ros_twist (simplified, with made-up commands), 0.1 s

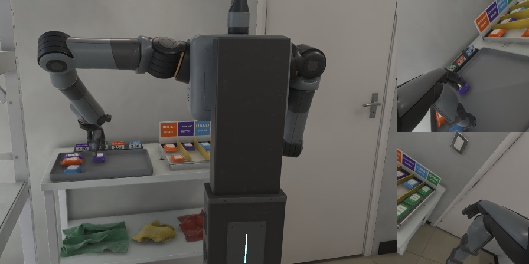R 424 -315 252, 0 0 -100, 100 0 0, 96, tips 17 -13 122, 29 106 123, 6 107 125, -18 107 121. L 383 477 84, 1 0 -100, -100 7 -1, 73, tips 17 -2 124, 28 -91 125, 6 -91 125, -13 -40 66. Base. Camera -1057 233 511, 97 -11 -24, -10 -99 2

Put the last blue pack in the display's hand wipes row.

right_twist: {linear: {x: 0.000, y: 0.000, z: 0.000}, angular: {x: 0.00, y: 0.00, z: 0.00}}
right_gripper: {position: 0.096}
right_thumb: {thumb_x: 0.000, thumb_y: 0.000, thumb_z: 0.000}
right_index: {index_x: 0.000, index_y: 0.000, index_z: 0.000}
right_middle: {middle_x: 0.000, middle_y: 0.000, middle_z: 0.000}
right_ring: {ring_x: 0.000, ring_y: 0.000, ring_z: 0.000}
left_twist: {linear: {x: -0.080, y: 0.166, z: 0.001}, angular: {x: 0.07, y: 0.00, z: -0.07}}
left_gripper: {position: 0.073}
left_thumb: {thumb_x: 0.000, thumb_y: 0.000, thumb_z: 0.000}
left_index: {index_x: 0.000, index_y: 0.000, index_z: 0.000}
left_middle: {middle_x: 0.000, middle_y: 0.000, middle_z: 0.000}
left_ring: {ring_x: 0.000, ring_y: 0.000, ring_z: 0.000}
cmd_vel: {linear: {x: 0.000, y: 0.000}, angular: {z: 0.00}}
